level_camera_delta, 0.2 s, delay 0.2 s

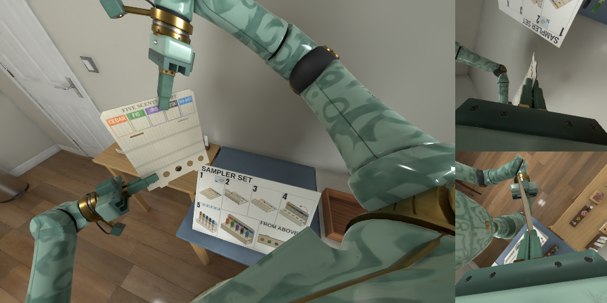R -141 161 310, -31 91 -26, -55 6 84, 1. L -204 345 245, 83 -7 56, -51 31 80, 1. Base. Head -28 45. Camera 697, 0 71 71, 100 0 0

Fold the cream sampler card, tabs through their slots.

R522485519521499512499 L513482535467500477499 B500500500 E500500
